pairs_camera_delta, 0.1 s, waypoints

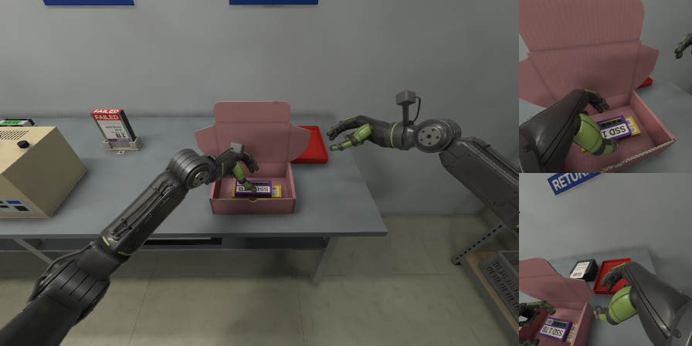R 202 -89 612, -80 35 48, 12 -70 71, 39, tips 15 19 125, 24 72 126, 6 72 126, -10 40 66, -21 39 59. L -19 13 642, 57 54 61, 1 74 -67, 60, tips 15 -9 124, 24 -84 125, 6 -84 125, -10 -40 66, -21 -39 60. Base. Head -3 44. Camera 543, 0 -72 -70

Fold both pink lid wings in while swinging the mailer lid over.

R: position x=-20 y=-29 z=+24 rotation rx=-0.3 ry=-3.4 rz=-6.0 grip=-14 thumb thumb_x=+1 thumb_y=+11 thumb_z=-2 index index_x=-1 index_y=-8 index_z=-2 middle middle_x=+0 middle_y=-8 middle_z=-2 ring ring_x=+0 ring_y=+0 ring_z=-1 little little_x=+0 little_y=+0 little_z=-1 | L: position x=-40 y=-29 z=-28 rotation rx=+0.2 ry=-0.3 rz=-0.4 grip=-28 thumb thumb_x=+0 thumb_y=-15 thumb_z=+0 index index_x=+0 index_y=+15 index_z=+0 middle middle_x=+0 middle_y=+15 middle_z=+0 ring ring_x=+0 ring_y=+0 ring_z=+0 little little_x=+0 little_y=+0 little_z=+0 | base forward=+0 left=+0 turn_left=+0.0 | head pan=+0.8 tilt=+0.0
